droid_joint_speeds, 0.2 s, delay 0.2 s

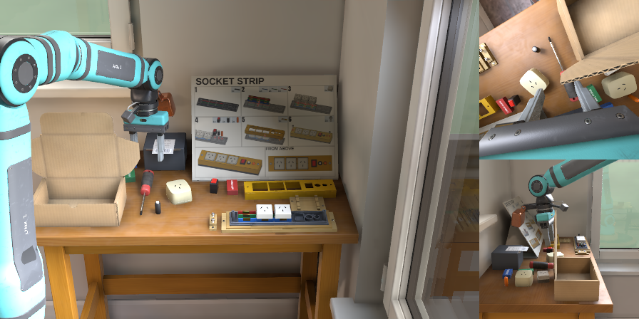R joints -20 3 111 -3 72 -9, 604 182 120, -9 -8 -99, -50 87 -3, 59. Base. Camera -410 -989 918, 68 57 -47, 64 -77 0

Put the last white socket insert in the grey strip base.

[-0.32, 0.21, -0.08, -0.17, 0.29, -0.23, 0.47, 0.000, 0.000, 0.00]
